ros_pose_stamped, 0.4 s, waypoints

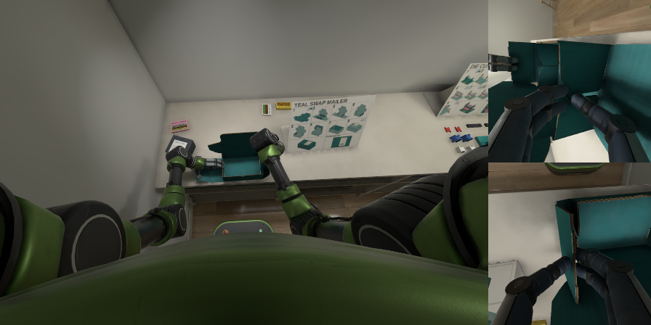R 461 -143 137, 13 9 -99, -3 100 9, 0, tips 0 -6 144, 12 9 146, -12 9 147. L 460 101 59, 1 -92 -40, 0 40 -92, 5, tips 0 11 146, 12 -11 147, -12 -11 147. Base. Camera 88 -4 978, 39 -2 -92, -6 -100 0
right_pose: {position: {x: 0.4613, y: -0.1428, z: 0.1372}, orientation: {x: -0.013, y: 0.997, z: 0.045, w: 0.066}}
right_gripper: {position: 0.0000}
right_thumb: {thumb_x: 0.0000, thumb_y: -0.0056, thumb_z: 0.1437}
right_index: {index_x: 0.0115, index_y: 0.0086, index_z: 0.1463}
right_middle: {middle_x: -0.0115, middle_y: 0.0089, middle_z: 0.1466}
left_pose: {position: {x: 0.4604, y: 0.1006, z: 0.0590}, orientation: {x: -0.003, y: 0.837, z: -0.548, w: 0.005}}
left_gripper: {position: 0.0047}
left_thumb: {thumb_x: 0.0000, thumb_y: 0.0111, thumb_z: 0.1461}
left_index: {index_x: 0.0115, index_y: -0.0107, index_z: 0.1468}
left_middle: {middle_x: -0.0115, middle_y: -0.0107, middle_z: 0.1467}
base: {forward: 0.0000, left: 0.0000, turn_left: 0.000}

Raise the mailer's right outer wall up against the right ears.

right_pose: {position: {x: 0.4626, y: -0.1889, z: 0.1272}, orientation: {x: -0.019, y: 0.986, z: 0.150, w: 0.069}}
right_thumb: {thumb_x: 0.0000, thumb_y: 0.0044, thumb_z: 0.1397}
right_index: {index_x: 0.0115, index_y: -0.0034, index_z: 0.1403}
right_middle: {middle_x: -0.0115, middle_y: -0.0063, middle_z: 0.1388}
left_pose: {position: {x: 0.4585, y: 0.1010, z: 0.0538}, orientation: {x: -0.003, y: 0.840, z: -0.542, w: 0.006}}
left_gripper: {position: 0.0000}
left_thumb: {thumb_x: 0.0000, thumb_y: 0.0121, thumb_z: 0.1451}
left_index: {index_x: 0.0115, index_y: 0.0009, index_z: 0.1421}
left_middle: {middle_x: -0.0115, middle_y: 0.0061, middle_z: 0.1396}
base: {forward: 0.0002, left: -0.0003, turn_left: 0.000}
